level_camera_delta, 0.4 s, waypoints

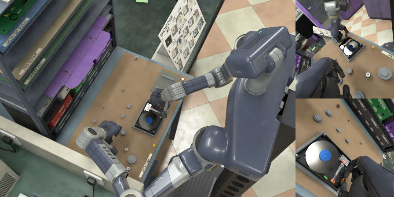R 102 1435 745, 28 96 6, -89 23 40, 3, tips 17 33 106, 19 58 108, 6 45 64, -10 42 58, -22 41 52. L -114 1376 555, 0 100 0, -58 0 -82, 10, tips 17 -29 106, 18 -65 107, 6 -43 74, -10 -40 66, -21 -39 60. Base. Camera 2359, 2 88 48, 100 -3 0

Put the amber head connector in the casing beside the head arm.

R500510500500501501497t501504498i500495497m500500500r500499501l501499500 L501500501t500500500i500500500m500500500r500500500l501500499 B500500500
